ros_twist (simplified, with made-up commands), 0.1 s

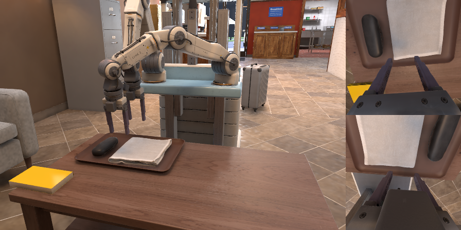R 545 -174 140, -12 0 -99, 0 -100 0, 56. L 705 -177 139, -13 0 -99, 0 100 0, 56. Camera 1528 287 500, -91 -27 -31, -28 96 -2

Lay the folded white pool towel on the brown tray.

right_twist: {linear: {x: 0.000, y: 0.000, z: 0.004}, angular: {x: 0.00, y: 0.00, z: 0.00}}
right_gripper: {position: 0.056}
left_twist: {linear: {x: 0.000, y: 0.000, z: 0.000}, angular: {x: 0.00, y: 0.00, z: 0.00}}
left_gripper: {position: 0.056}
